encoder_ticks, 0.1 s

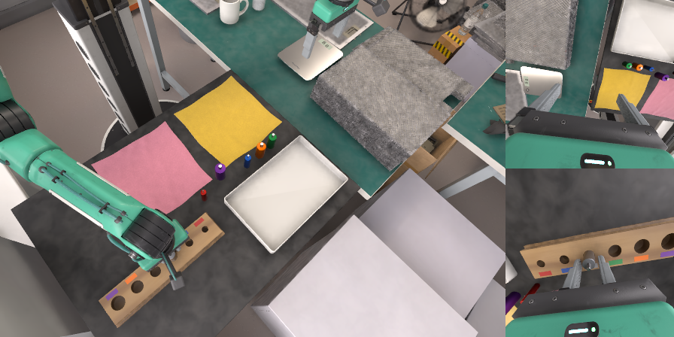R joints 22 17 -23 75 24 -90 17, 592 -266 51, 1 0 -100, -1 -100 0, 32. L joints 39 59 -48 117 67 -97 47, 484 327 290, 0 0 -100, 0 -100 0, 110. Torso joints 866. Base. Camera 775 -247 819, -25 34 -90, 68 73 9
2296,2247,1791,2907,2316,1027,2236,32,2489,2719,1505,3380,2808,948,2586,110,866,0,0,2048

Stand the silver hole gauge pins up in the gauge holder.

2297,2246,1791,2906,2316,1027,2236,56,2489,2719,1505,3380,2808,948,2586,110,866,0,0,2048
